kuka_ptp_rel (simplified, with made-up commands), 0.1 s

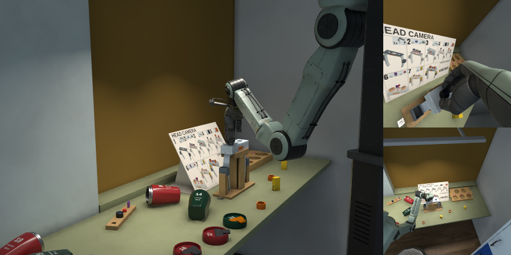R joints -2 23 104 -20 -95 26, 683 -28 1022, -1 -1 -100, 86 -52 0, 28, tips 19 30 148, 31 79 150, 8 77 150, -14 51 67. Torso joints 720. Base. Camera -663 827 1327, 89 -44 -16, -44 -90 -1

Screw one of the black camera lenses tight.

PTP_REL {A1 2.33, A2 -0.09, A3 0.21, A4 6.84, A5 1.02, A6 -8.58}
GRIP(29.3)
SET_middle({middle_x 0.0, middle_y 1.5, middle_z 0.0})
SET_ring({ring_x 0.0, ring_y -2.0, ring_z 5.0})
